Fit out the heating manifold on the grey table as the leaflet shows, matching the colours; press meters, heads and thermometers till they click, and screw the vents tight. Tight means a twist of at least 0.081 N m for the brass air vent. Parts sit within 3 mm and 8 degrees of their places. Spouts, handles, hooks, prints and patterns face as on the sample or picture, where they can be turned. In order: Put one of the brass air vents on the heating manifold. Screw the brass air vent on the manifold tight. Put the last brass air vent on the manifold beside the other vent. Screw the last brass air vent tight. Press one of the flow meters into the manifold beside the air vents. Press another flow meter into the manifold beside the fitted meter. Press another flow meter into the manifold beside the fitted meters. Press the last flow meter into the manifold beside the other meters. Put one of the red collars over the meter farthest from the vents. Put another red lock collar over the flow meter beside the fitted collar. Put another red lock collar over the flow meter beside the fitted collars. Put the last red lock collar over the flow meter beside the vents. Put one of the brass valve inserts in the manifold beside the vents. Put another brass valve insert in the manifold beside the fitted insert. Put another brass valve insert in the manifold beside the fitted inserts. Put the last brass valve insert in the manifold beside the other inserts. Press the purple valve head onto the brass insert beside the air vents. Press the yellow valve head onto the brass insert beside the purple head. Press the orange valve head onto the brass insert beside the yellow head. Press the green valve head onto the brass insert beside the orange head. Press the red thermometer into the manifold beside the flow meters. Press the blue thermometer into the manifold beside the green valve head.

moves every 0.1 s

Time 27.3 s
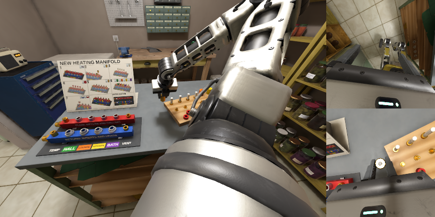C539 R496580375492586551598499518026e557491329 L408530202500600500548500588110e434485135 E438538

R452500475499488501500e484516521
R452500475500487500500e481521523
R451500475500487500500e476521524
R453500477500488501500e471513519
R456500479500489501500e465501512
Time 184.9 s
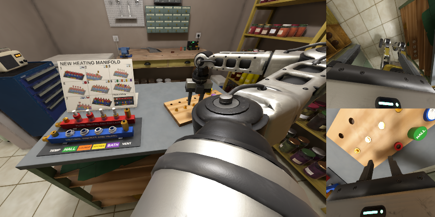C539 R540584364500600500600500491042e588521311 L408530202500600500548500588110e434485135 E438538

R542506505500505499500
R536507505500504499500
R524508504
R512508502500501500500
R504505501
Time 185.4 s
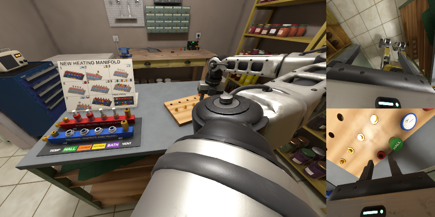C539 R556588365500600499599500486042e591520304 L408530201500600500548500588110e434486135 E438538

hold
hold
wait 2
R500506499
R500514499e501506500
R500521500501501500500e501508501
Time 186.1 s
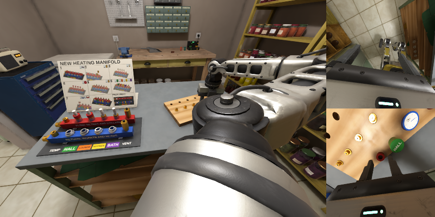C539 R556592365500600500599500485042e591521304 L408530201500600500548500588110e434485135 E438538

R499524500e500507503
R499520500500500500500
R500514500
R501507500
R500502500
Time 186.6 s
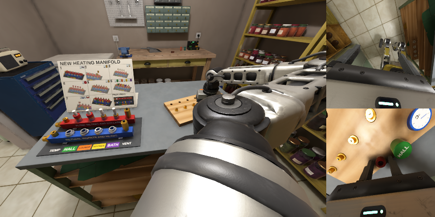C539 R556600365500600500599500485042e591523306 L408530202500600500548500588110e434485135 E438538

hold
R500500500500500500478
hold
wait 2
R500499500
R500492500
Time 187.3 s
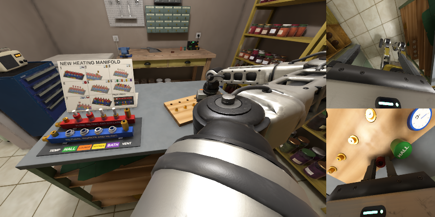C539 R556600365500600500599500485026e591523306 L408530201500600500548500588110e434485135 E438538

R500483500500500500490
R499472500
R497464499e501495495
R485467497
R471475496
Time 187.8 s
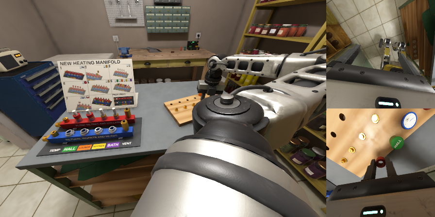C539 R553585365500600501599500485026e591520304 L408530202500600500548500588110e434485135 E438538

R460485495
R453492494
R449496494
R447497494e482505532
R447497493e480509533
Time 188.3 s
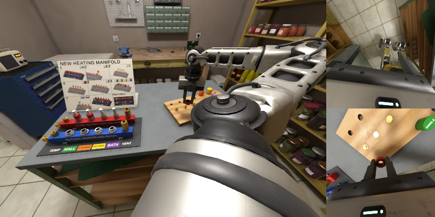C539 R528580362501600500599500485026e584520317 L408530202500600500548500588110e434485135 E438538

R447497493e477512534
R448497493
R447497494
R447497493
R448497493
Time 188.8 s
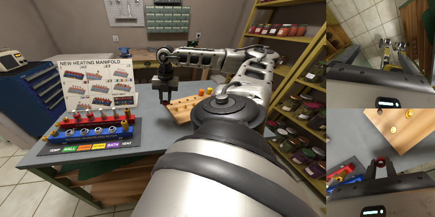C539 R499578359500600500599500485026e567526337 L408530202500600500548500588110e434485135 E438538

R448497493
R447497493
R447497494
R447497494
R447497493
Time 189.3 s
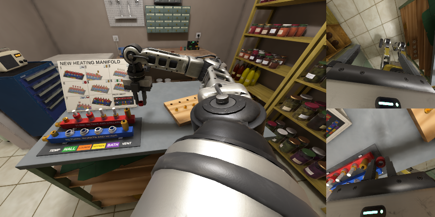C539 R470577355500600500599500485026e540537350 L408530202500600500548500588110e434485135 E438538

R448497493e446509507
R448497493e448503503
R448497493e448502499
R449497493e449502495
R453498494e453498492
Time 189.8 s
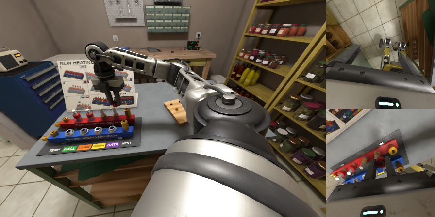C539 R442575352501600500599499485025e511539351 L408530201500600500548500588110e434485135 E438538

R458500495e462493491
R465503495500500501504e468494491
R477505497e481497494
R488506499e491500497
R496504500e497501499
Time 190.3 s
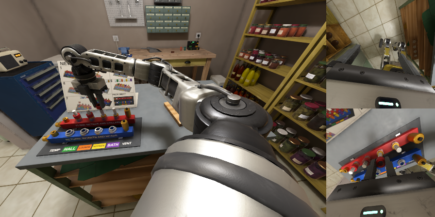C539 R426576350500600500599500485025e496537347 L408530201500600500548500588110e434485135 E438538

R499501500e499500500
Re500501500
hold
R500500500
hold
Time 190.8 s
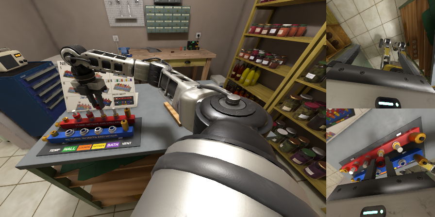C539 R426577350500600500599500485025e496538347 L408530202500600500548500588110e434485135 E438538

hold
R501502501
R501503501
R501506501
R500509500
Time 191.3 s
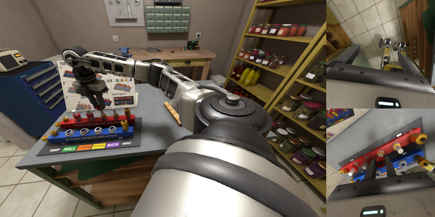C539 R426579350500600500599500485025e496538347 L408530202500600500548500588110e434485135 E438538

R500511500
R500511500
R500513500
R500514500
R500510500
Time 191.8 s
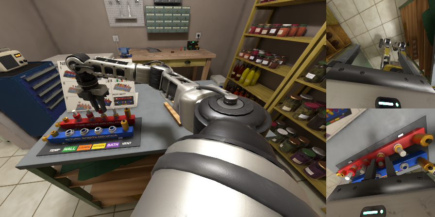C539 R426583350500600500599500485025e497540348 L408530202500600500548500588110e434485135 E438538

R500506500
hold
hold
R500507500
R500510500
R500513500
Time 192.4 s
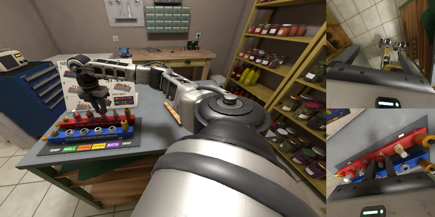C539 R426585350500600500599500485025e497541348 L408530202500600500548500588110e434485135 E438538

R500514500
R500513500
R500511500
hold
hold
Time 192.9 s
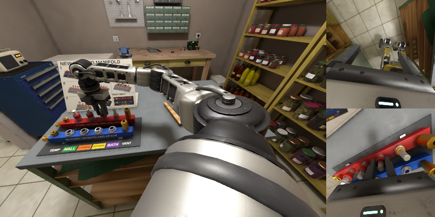C539 R426588350500600500599500485025e497543348 L408530202500600500548500588110e434485135 E438538

hold
R500504500
R500501500500500499514
R500500500
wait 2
R500498500
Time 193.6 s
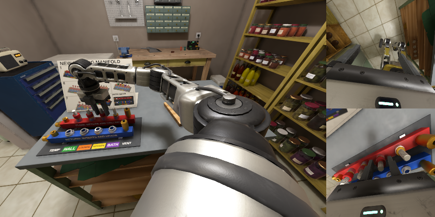C539 R426588350501600500599499485039e497542347 L408530201500600500548500588110e434485135 E438538

R500491500
R500482500
R501473500
R504468501500500500503
R518474504
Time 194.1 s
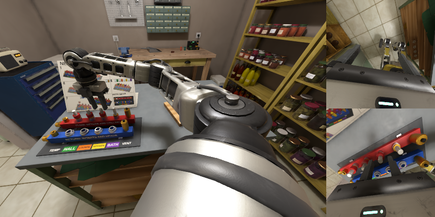C539 R426579350500600500599500485040e497538348 L408530202500600500548500588110e434485135 E438538

R533484507500499500500
R544494510
R550500511499499500500
R553503511499499500500
R554504511500499500500
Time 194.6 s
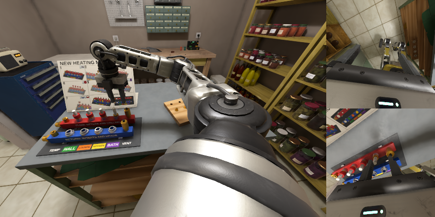C539 R450574355500600500599500486042e520537352 L408530201500600500548500588110e434485135 E438538

R554504511500498500500
R554504512
R554504512500499499500
R554504512500499499500
R554503512
